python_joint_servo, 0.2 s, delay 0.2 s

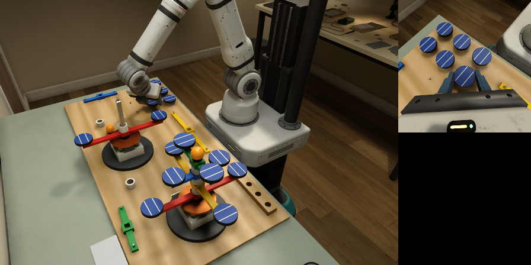R joints 5 16 124 -29 68 -32, 377 -127 889, -42 -41 -81, -71 71 0, 48. Torso joints 384. Camera 708 792 1508, -39 -67 -63, -87 50 0
arm.servo_j([0.085, 0.273, 2.171, -0.504, 1.185, -0.559])
arm.gripper.move(0.048)
torso.move(0.384)

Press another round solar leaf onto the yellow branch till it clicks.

arm.servo_j([-0.030, 0.235, 2.104, -0.435, 1.308, -0.537])
arm.gripper.move(0.038)
